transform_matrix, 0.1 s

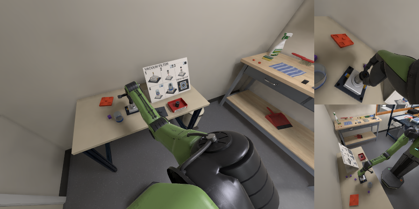R 688 -243 950, 0 0 -100, 97 -22 0, 11, tips 9 28 125, 19 64 126, 6 44 70, -10 41 62. Head -38 48. Camera 112 -49 1544, 53 -41 -74, -62 -79 0
matrix: 0.223 0.975 0.001 0.688 0.975 -0.223 -0.001 -0.243 -0.001 0.001 -1.000 0.950; gripper: 0.011; thumb: 0.009 0.028 0.125; index: 0.019 0.064 0.126; middle: 0.006 0.044 0.070; ring: -0.010 0.041 0.062
head: -0.664 0.838

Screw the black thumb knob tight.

matrix: 0.225 0.974 0.000 0.687 0.974 -0.225 -0.002 -0.242 -0.002 0.001 -1.000 0.951; gripper: 0.000; thumb: 0.017 0.035 0.123; index: 0.016 0.057 0.124; ring: -0.010 0.041 0.061
head: -0.661 0.838
